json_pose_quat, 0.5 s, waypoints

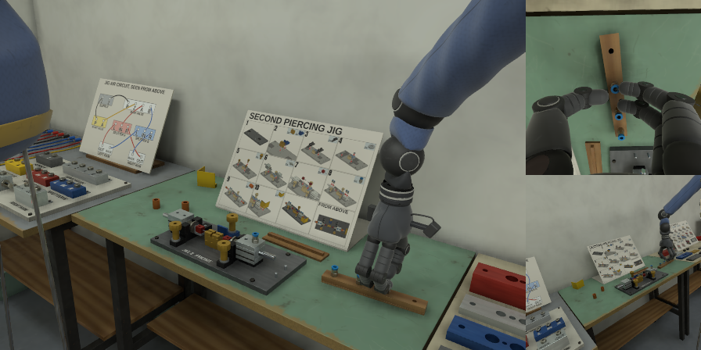R 466 -643 33, 0 1 -100, -91 42 1, 13, tips 0 -19 157, 15 17 159, -15 17 159. Base. Camera -317 -604 521, 91 25 -34, 27 -96 2
{"arm": {"position": [0.466, -0.643, 0.033], "rotation": [0.000, -0.538, 0.843, 0.003], "gripper": 0.013, "thumb": [0.000, -0.019, 0.157], "index": [0.015, 0.017, 0.159], "middle": [-0.015, 0.017, 0.159]}, "base": [0.000, 0.000, 0.000]}

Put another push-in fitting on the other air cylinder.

{"arm": {"position": [0.464, -0.643, 0.031], "rotation": [0.003, -0.537, 0.843, 0.003], "gripper": 0.009, "thumb": [0.000, -0.015, 0.159], "index": [0.015, 0.014, 0.160], "middle": [-0.015, 0.014, 0.160]}}
